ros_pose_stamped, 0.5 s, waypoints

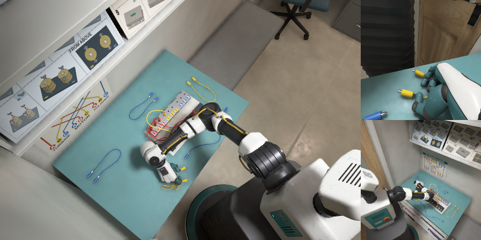R 188 -373 -3, -51 15 -85, 29 96 0, 7, tips 19 32 105, 18 63 108, 6 43 74, -10 40 67, -22 39 60. Base. Camera 390 -174 1272, -26 -31 -91, -84 55 5
pose: {position: {x: 0.1885, y: -0.3729, z: -0.0032}, orientation: {x: -0.140, y: -0.951, z: -0.041, w: 0.272}}
gripper: {position: 0.0065}
thumb: {thumb_x: 0.0191, thumb_y: 0.0318, thumb_z: 0.1048}
index: {index_x: 0.0178, index_y: 0.0633, index_z: 0.1076}
middle: {middle_x: 0.0065, middle_y: 0.0434, middle_z: 0.0743}
ring: {ring_x: -0.0101, ring_y: 0.0400, ring_z: 0.0665}
little: {little_x: -0.0217, little_y: 0.0392, little_z: 0.0601}
base: {forward: 0.0000, left: 0.0000, turn_left: 0.000}

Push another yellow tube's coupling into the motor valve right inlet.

pose: {position: {x: 0.1869, y: -0.3738, z: -0.0054}, orientation: {x: -0.141, y: -0.950, z: -0.040, w: 0.274}}
gripper: {position: 0.0138}
thumb: {thumb_x: 0.0150, thumb_y: 0.0251, thumb_z: 0.1089}
index: {index_x: 0.0177, index_y: 0.0636, index_z: 0.1078}
middle: {middle_x: 0.0065, middle_y: 0.0434, middle_z: 0.0744}
ring: {ring_x: -0.0101, ring_y: 0.0401, ring_z: 0.0666}
little: {little_x: -0.0215, little_y: 0.0392, little_z: 0.0601}
